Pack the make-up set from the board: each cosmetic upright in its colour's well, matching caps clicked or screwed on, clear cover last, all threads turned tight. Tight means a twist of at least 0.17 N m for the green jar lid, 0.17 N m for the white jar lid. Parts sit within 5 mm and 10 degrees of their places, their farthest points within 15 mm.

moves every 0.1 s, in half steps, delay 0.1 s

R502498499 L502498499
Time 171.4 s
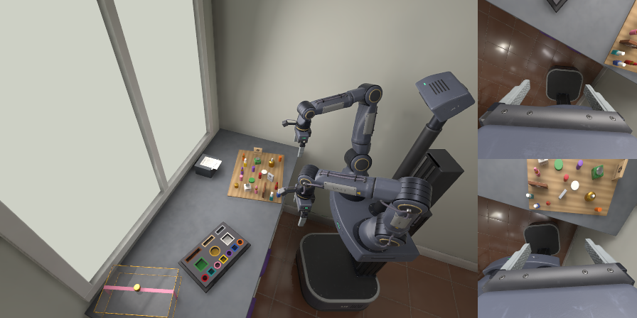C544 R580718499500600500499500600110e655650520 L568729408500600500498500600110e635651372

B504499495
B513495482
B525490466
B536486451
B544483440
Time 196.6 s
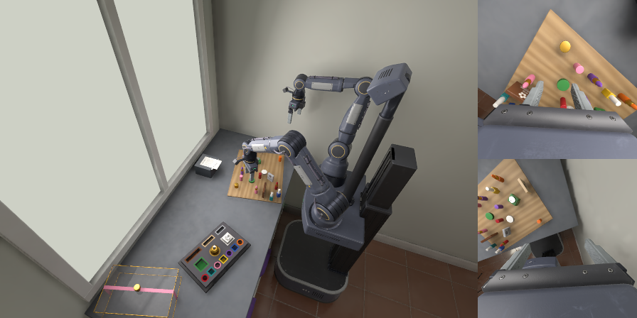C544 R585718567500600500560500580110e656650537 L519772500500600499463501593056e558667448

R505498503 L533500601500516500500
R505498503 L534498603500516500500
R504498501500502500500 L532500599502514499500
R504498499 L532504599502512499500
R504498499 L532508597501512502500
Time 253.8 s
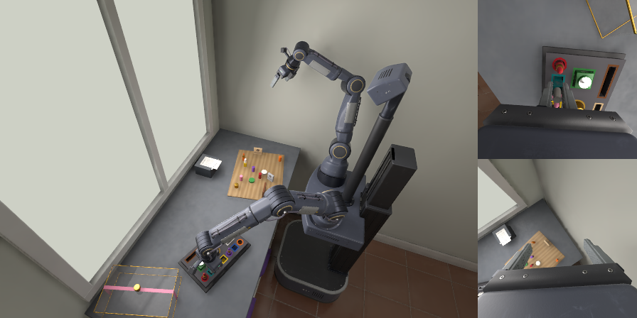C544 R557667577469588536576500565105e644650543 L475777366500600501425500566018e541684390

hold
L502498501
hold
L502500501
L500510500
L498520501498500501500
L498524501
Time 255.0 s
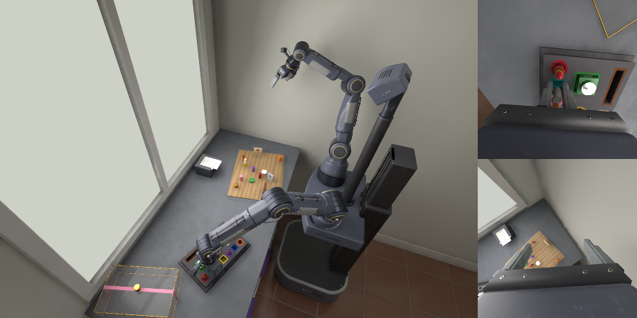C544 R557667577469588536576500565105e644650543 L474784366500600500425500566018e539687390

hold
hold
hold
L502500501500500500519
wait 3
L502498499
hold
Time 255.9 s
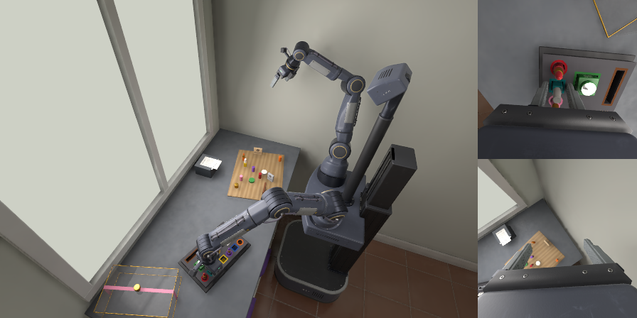C544 R557667577470588536576500565105e644650543 L474784366500600500425500566037e539687390

L504480501
L508452506
L519430521500502500500
L537426547500506500500
L555442569500508500500e556426518
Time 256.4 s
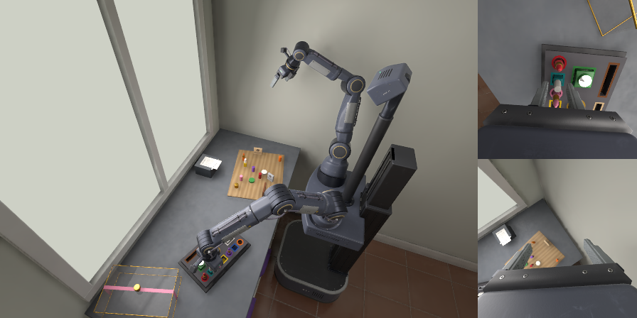C544 R557666577470588536576500565105e644650543 L476776368500600500426500567037e542682391

L564462581500510500500
L570478585500512500500
L571490587500514500500
L571496589500514500500
L571500589502512499500
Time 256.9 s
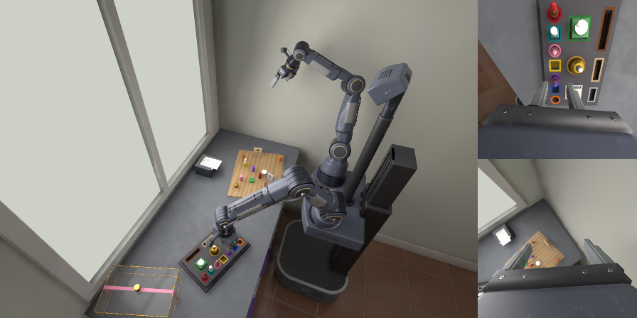C544 R557667577470588536576500565105e644650543 L492767389500600499433500574037e557664397

L571500589502512499500
L571498587500514500500
L571498589499514498500
L572500591499512498500
L571500589502512499500
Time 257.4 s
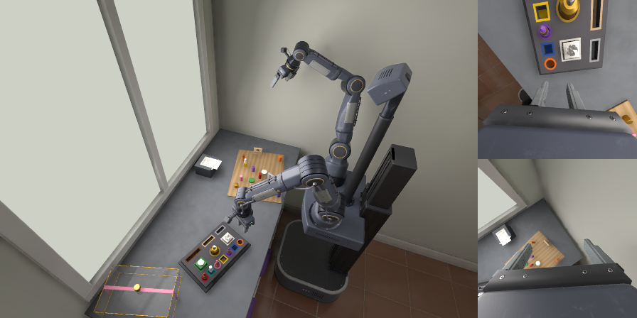C544 R557667577470588536576500565105e644650543 L511767413500600499442500582037e568656401

L571498587502512499500
L571498589500514500500
L569500588500514500500
L571500589502512499500
L571500589502512499500
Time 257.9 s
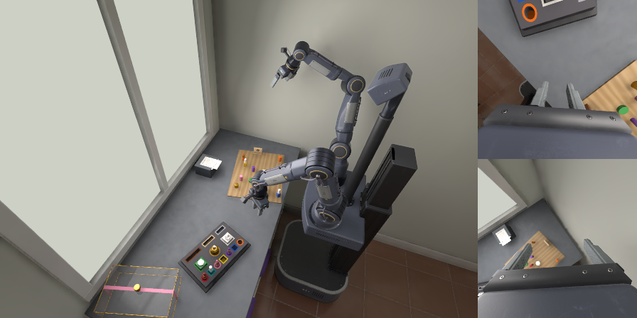C544 R557667577470588536576500565105e644650543 L529767437499600499452500588037e574652406

L570498585500512500500
L571500589500514500500
L572502591502512499500
L571504589502512499500
L567508582500508500500
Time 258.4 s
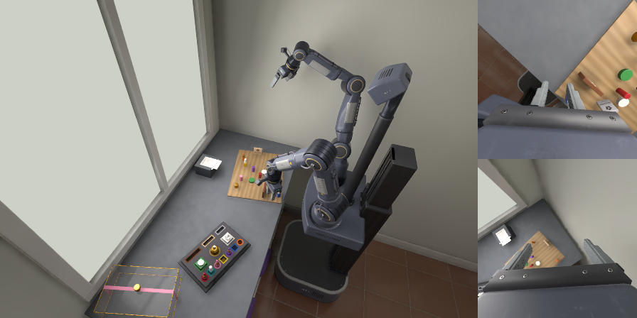C544 R557667577469588536576500565105e644650543 L547767461499600500463500593037e575651416

L560516574500506500500
L542520550
L520520523
L506514505
hold
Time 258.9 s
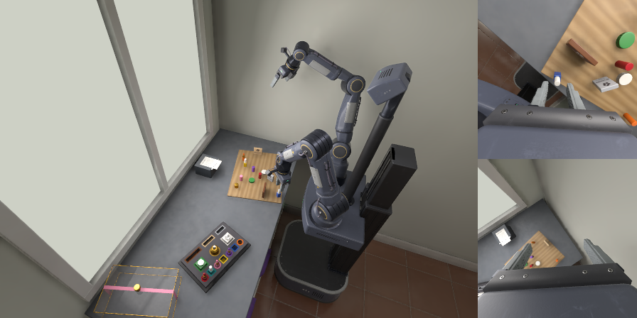C544 R557667577469588536576500565105e644650543 L560771477499600499467501594037e575652430

hold
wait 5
L499500498
hold
L499500498
hold
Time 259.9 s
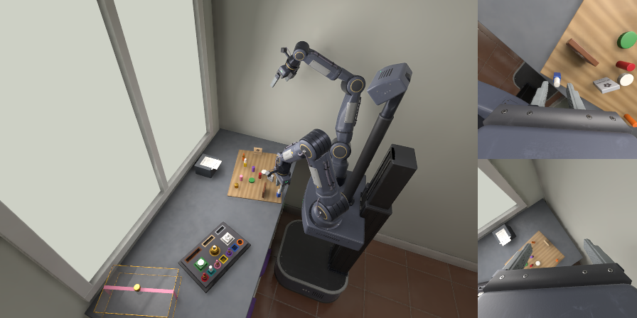C544 R557667577469588536576500565105e644650543 L560772476499600500467500594037e574652431

hold
L501522498501500498500
L503546497
L503558497
L501550498
L501536498
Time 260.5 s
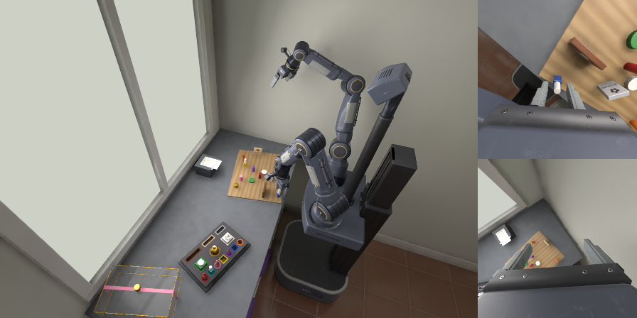C544 R557667577469588536576500565105e644650543 L560780476501600500467500594037e571655437

L501520498
hold
hold
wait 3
L502500499500500500463
hold
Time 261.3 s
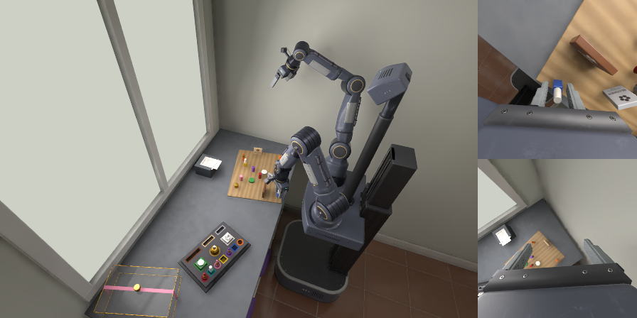C544 R557667577469588536576500565105e644650543 L560785476501600500467500594037e569657441

hold
hold
hold
hold
hold
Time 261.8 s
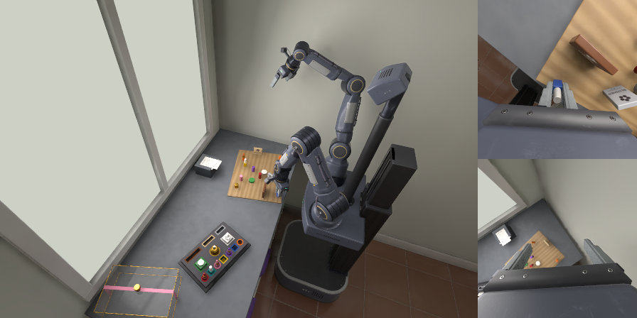C544 R557667577469588536576500565105e644650543 L560786476501600500467500594018e569657442

hold
L499484496e498494480
L495458491
L482442474500496500500
L463442449500492500500
L448456426500486500500
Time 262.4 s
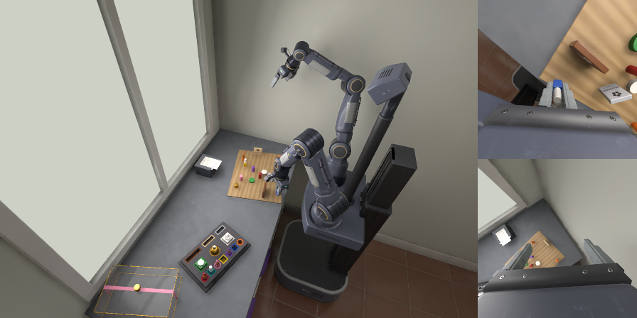C544 R557667577469588536576500565105e644650543 L558778474500600500466500594018e570654433

L438472414500484500500
L435486411500482500500
L434494409498482501500
L435498411498484501500
L435498411500484500500
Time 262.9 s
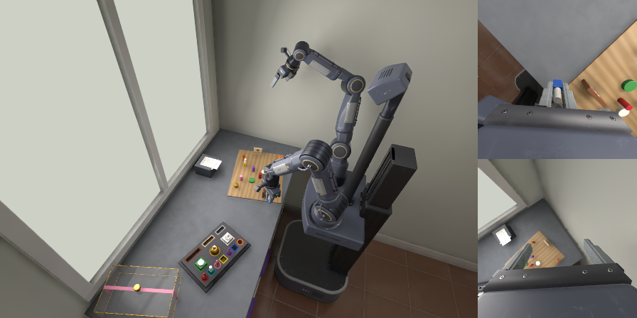C544 R557667577469588536576500565105e644650543 L542772453501600500453500588018e572652414

L435498411500482500500
L435498411499482502500
L435500411499484502500
L435500411498484501500
L434500409500482500500
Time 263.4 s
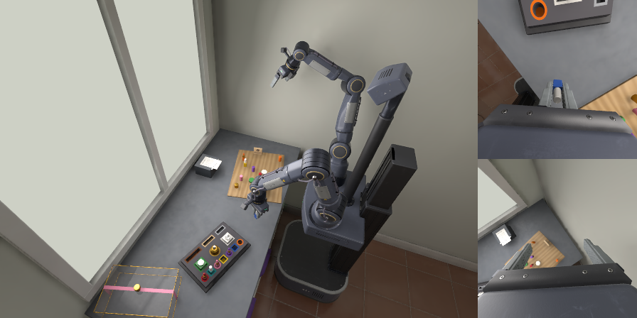C544 R557667577469588536576500565105e644650543 L525772429500600500440500580018e570654405

L436500413500482500500
L436500413500484500500
L436502415499484502500
L442508420499488502500
L449516430500492500500
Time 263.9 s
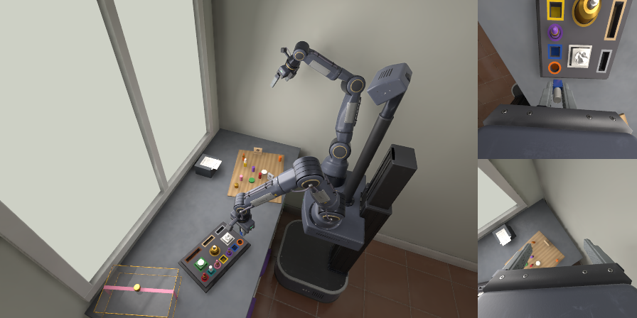C544 R557667577469588536576500565105e644650543 L507772406501600501428500569018e563659401

L464520450500496500500
L484520476
L499512496
hold
L502500501
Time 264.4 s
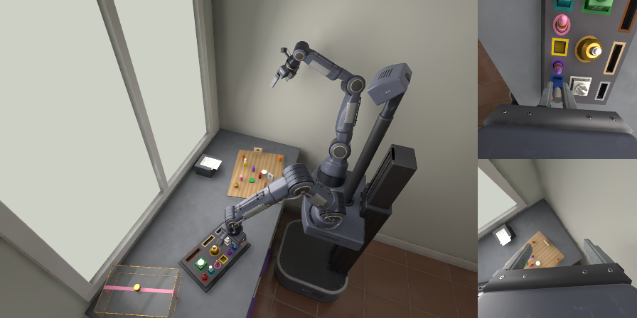C544 R557667577469588536576500565105e644650543 L499777395501600500426500567018e556665398

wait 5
L502496501
hold
L502498501
hold
hold
L504510499
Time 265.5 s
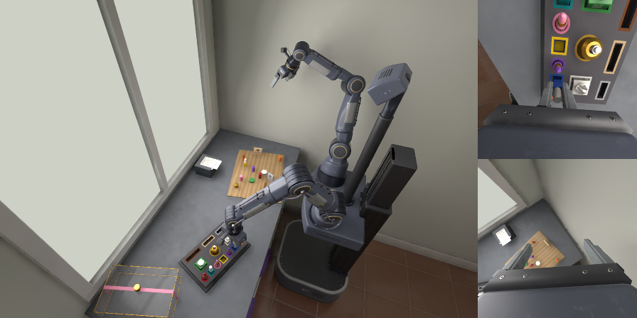C544 R557667577469588536576500565105e644650543 L499777395501600500426500567018e556664398

L506520498499498502500
L506526498
L502524499
L502520499
L502512499
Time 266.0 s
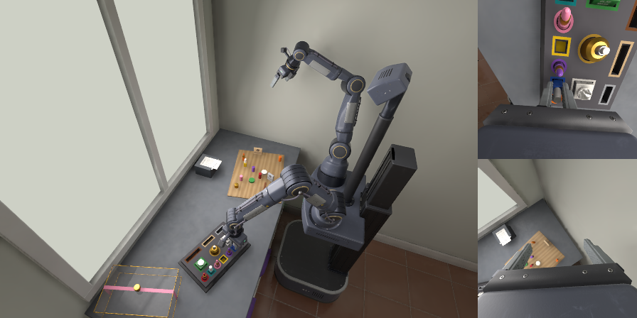C544 R557667577469588536576500565105e644650543 L500782395499600500425500566018e554666399

L502504501
hold
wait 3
L504498501502500499519
hold
hold
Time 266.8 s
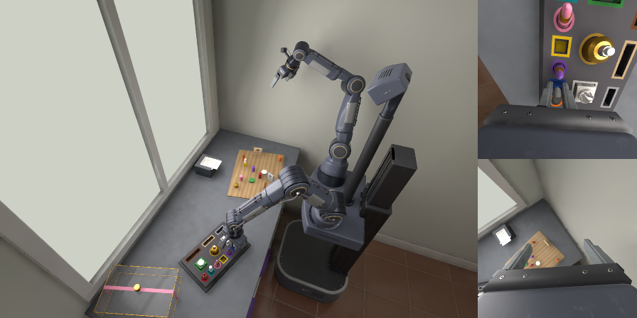C544 R557667577469588536576500565105e644650543 L500784395499600500425500566018e553667398

L502498501
hold
hold
L502482499
L502452499
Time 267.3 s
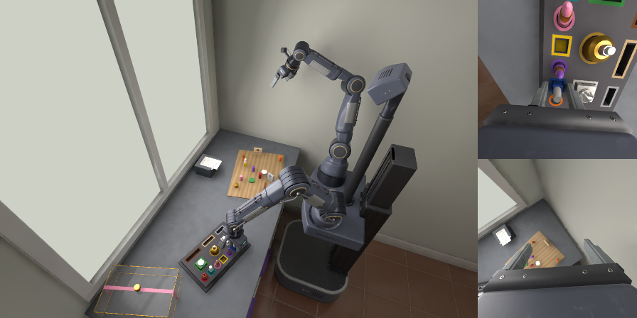C544 R557667577469588536576500565105e644650543 L500784395500600500425500566037e553667398

L503426510500502500500
L504414528
L506426555498506501500
L509452585498512501500
L511476605500518500500e509490522
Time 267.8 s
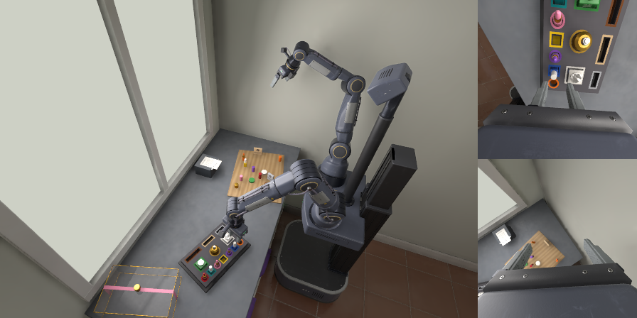C544 R557667577469588536576500565105e644650543 L500767401499600500426500568037e562660400

L513490609502520499500
L513496611500522500500
L513498611500522500500
L513498611500522500500
L511498610500522500500
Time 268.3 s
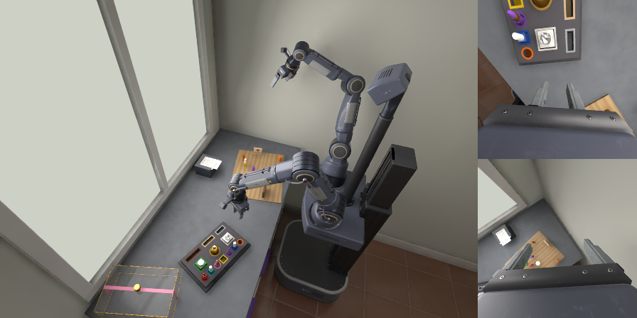C544 R557667577469588536576500565105e644650543 L503764430499600500440500580037e562658408

L511500612500522500500
L513500609502522499500
L513498611502522499500
L513498609500522500500
L511500612500522500500
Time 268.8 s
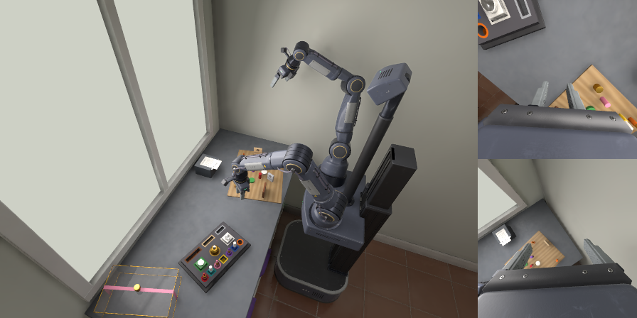C544 R557667577469588536576500565105e644650543 L506764459500600500457500590037e558660421

L511500610500522500500
L513498609502522499500
L513498611502524501500
L513498611501524502500
L511498610500522500500
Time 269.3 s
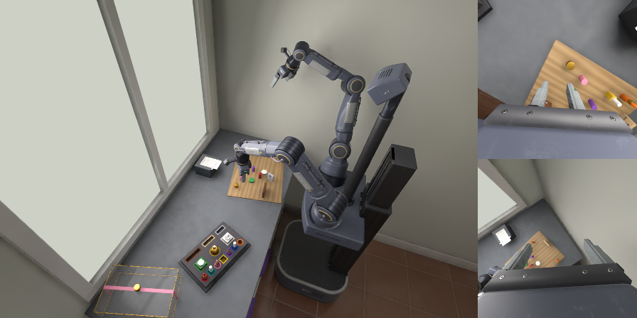C544 R557667577469588536576500565105e644650543 L508764489500600500477500597037e554666438

L511500610500522500500
L513502611502522499500
L513504609502522501500e493556571
L513506609501520502500e496566575
L512518599500514500500e501572577
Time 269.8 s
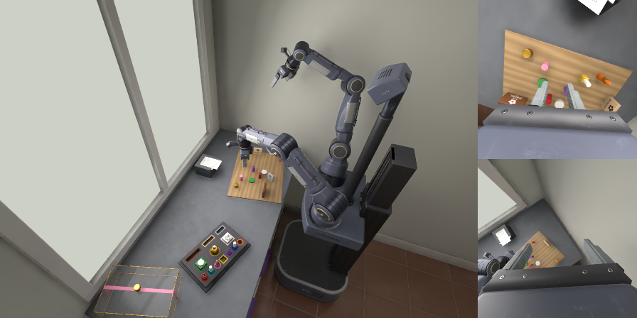C544 R557667577469588536576500565105e644650543 L511764519500600500497500600037e552678457

L508532581500508500500
L504534553502504501500
L503526522
L501514504
hold
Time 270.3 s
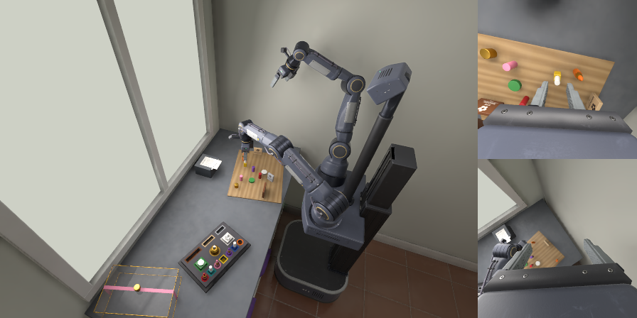C544 R557667577469588536576500565105e644650543 L513771537500600500505500600037e552693472

hold
hold
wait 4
L498498494
hold
hold
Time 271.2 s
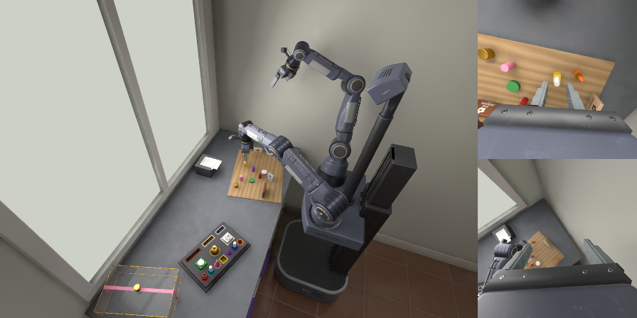C544 R557667577469588536576500565105e644650543 L513772537500600500505500600037e552693472

hold
L501522498
L501546496500498500500
L501558496
L501552498
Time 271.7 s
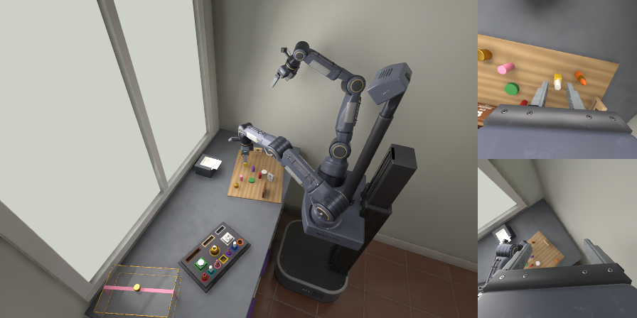C544 R557667577469588536576500565105e644650543 L512777536500600500505500600037e551695472

L503536497
L501520498
L499506498
hold
hold
